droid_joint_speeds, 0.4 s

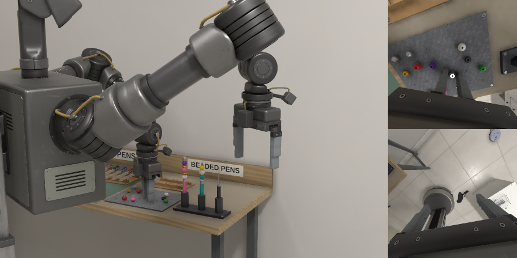R joints 143 46 -128 122 -75 31 158, 428 -346 278, 0 0 -100, 0 -100 0, 110. L joints 100 29 -124 108 -60 0 -18, 490 230 18, 0 0 -100, -8 -100 0, 21. Torso joints 669. Camera -478 -1349 640, 58 79 -21, 81 -59 -1

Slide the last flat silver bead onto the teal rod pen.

[0.00, 0.00, 0.00, 0.00, 0.00, 0.00, 0.00, 0.00, 0.00, 0.00, 0.00, 0.00, 0.00, 0.01, 0.00, 0.91, 0.000]
